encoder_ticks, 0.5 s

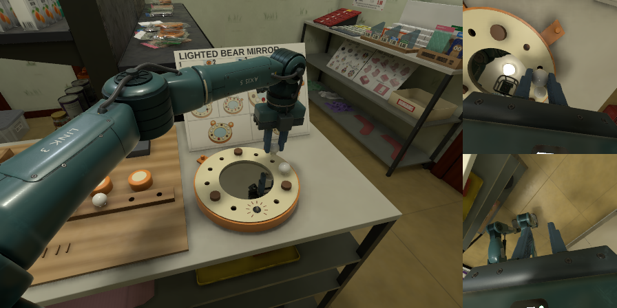R joints 127 80 -111 130 -75 98 54, 316 -316 157, 0 0 -100, -6 -100 0, 30. L joints 92 6 -92 48 -87 90 -109, 598 58 85, 0 1 -100, 49 -87 0, 27. Torso joints 307. Base. Head 17 39. Camera 111 25 446, 74 23 -63, 30 -96 0
3497,2956,780,3531,1193,3162,2663,30,3095,2116,1000,2590,1053,3074,809,27,307,0,0,2048,2244,2493

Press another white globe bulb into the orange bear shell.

3497,2956,780,3531,1193,3162,2663,30,3082,2117,995,2600,1047,3060,817,0,307,0,0,2048,2243,2493
